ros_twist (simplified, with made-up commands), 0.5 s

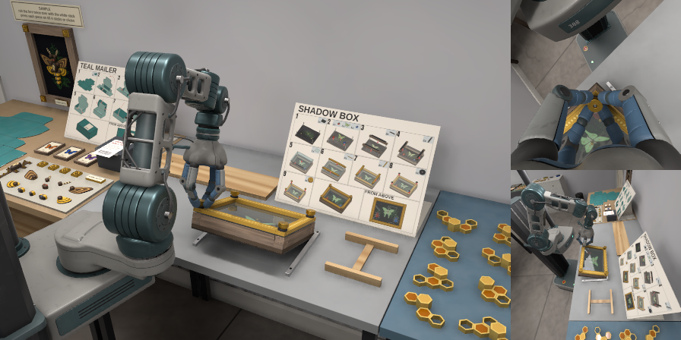R 358 -34 136, -36 -13 -92, 89 23 -38, 18, tips 0 -19 156, 18 0 156, 0 17 157, -18 0 157. Base. Camera -345 -940 846, 62 62 -48, 69 -72 -4

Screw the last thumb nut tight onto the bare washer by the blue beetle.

twist: {linear: {x: -0.030, y: -0.007, z: -0.043}, angular: {x: 0.07, y: -0.25, z: -0.01}}
gripper: {position: 0.003}
thumb: {thumb_x: 0.000, thumb_y: 0.000, thumb_z: 0.000}
index: {index_x: 0.000, index_y: 0.000, index_z: 0.000}
middle: {middle_x: 0.000, middle_y: 0.000, middle_z: 0.000}
ring: {ring_x: 0.000, ring_y: 0.000, ring_z: 0.000}
cmd_vel: {linear: {x: 0.000, y: 0.000}, angular: {z: 0.000}}
